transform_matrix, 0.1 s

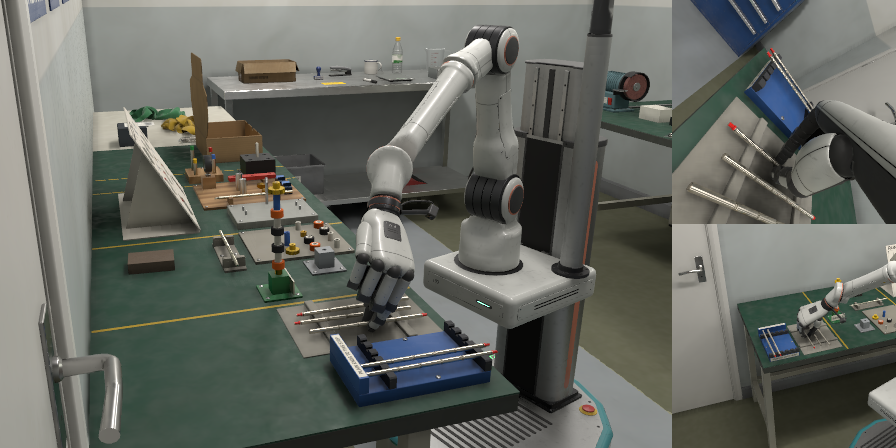R 594 198 25, 34 -11 -94, 38 92 3, 0, tips 21 54 176, 24 78 178, 9 62 96, -14 58 86, -29 57 78. Base. Camera 1304 1077 600, -55 -77 -33, -81 58 0
matrix: -0.862 0.380 0.335 0.594 0.365 0.924 -0.110 0.198 -0.352 0.028 -0.936 0.025; gripper: 0.000; thumb: 0.021 0.054 0.176; index: 0.024 0.078 0.178; middle: 0.009 0.062 0.096; ring: -0.014 0.058 0.086; little: -0.029 0.057 0.078
base: 0.000 0.000 0.000

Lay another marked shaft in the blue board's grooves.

matrix: -0.862 0.380 0.335 0.594 0.365 0.924 -0.110 0.198 -0.351 0.028 -0.936 0.028; thumb: 0.022 0.063 0.174; index: 0.024 0.069 0.175; middle: 0.009 0.062 0.093; ring: -0.014 0.058 0.082; little: -0.030 0.058 0.075
